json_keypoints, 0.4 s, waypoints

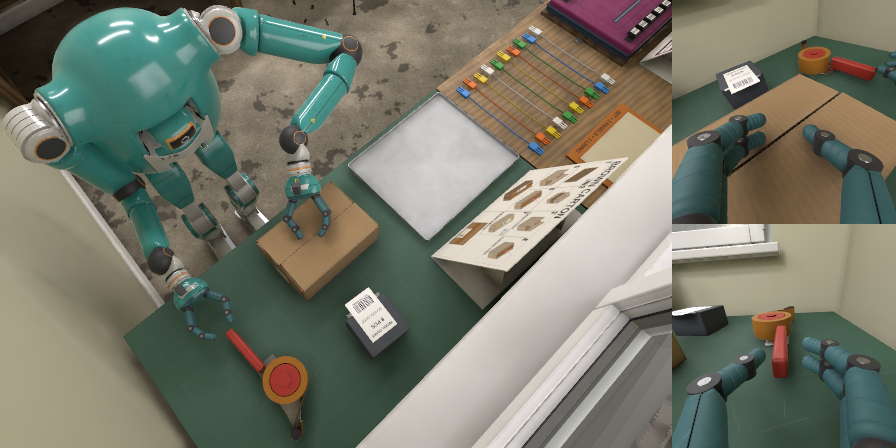R 580 -207 61, 99 8 -9, 8 -100 -1, 40, tips 0 -29 146, 12 28 147, -12 28 147. L 551 114 126, 76 -43 -49, -57 -80 -19, 40, tips 0 30 145, 12 -28 146, -12 -28 146. Base. Camera 895 -59 1096, -30 23 -93, 64 77 -2
{"right": {"points": [460.4, -216.7, 71.7, 577.1, -176.9, 61.2, 582.0, -236.7, 60.9], "thumb": [0.0, -29.1, 146.0], "index": [11.5, 28.0, 146.8], "middle": [-11.5, 28.0, 146.8]}, "left": {"points": [460.1, 165.3, 185.6, 533.8, 90.1, 120.7, 568.3, 138.1, 132.2], "thumb": [0.0, 29.5, 145.5], "index": [11.5, -27.6, 146.3], "middle": [-11.5, -28.0, 146.4]}, "base": [0.0, 0.0, 0.000]}

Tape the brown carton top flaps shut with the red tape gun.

{"right": {"points": [467.2, -213.5, 58.6, 583.9, -174.7, 48.0, 588.7, -232.4, 47.8], "thumb": [0.0, -27.1, 146.0], "index": [11.5, 27.0, 146.8], "middle": [-11.5, 27.0, 146.8]}, "left": {"points": [461.0, 165.0, 181.6, 534.2, 90.0, 115.7, 569.2, 139.0, 127.2], "thumb": [0.0, 32.1, 146.2], "index": [11.5, -27.9, 146.4], "middle": [-11.5, -25.6, 146.3]}, "base": [0.0, -0.1, 0.000]}
